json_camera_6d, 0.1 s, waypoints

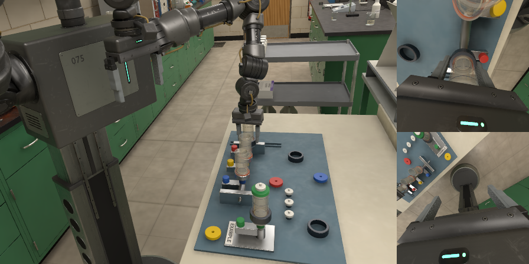R -132 -101 739, 9 88 46, -62 41 -67, 110. L 196 25 1270, 10 88 46, -93 -9 36, 58. Camera 738, -9 -88 -46
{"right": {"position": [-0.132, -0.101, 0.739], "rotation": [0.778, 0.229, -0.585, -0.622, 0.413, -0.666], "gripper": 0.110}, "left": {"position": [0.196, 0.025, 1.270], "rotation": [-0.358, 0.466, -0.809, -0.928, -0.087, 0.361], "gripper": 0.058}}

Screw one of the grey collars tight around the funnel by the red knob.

{"right": {"position": [-0.132, -0.101, 0.740], "rotation": [0.777, 0.230, -0.586, -0.623, 0.412, -0.665], "gripper": 0.110}, "left": {"position": [0.195, 0.025, 1.270], "rotation": [-0.368, 0.464, -0.806, -0.925, -0.091, 0.369], "gripper": 0.071}}
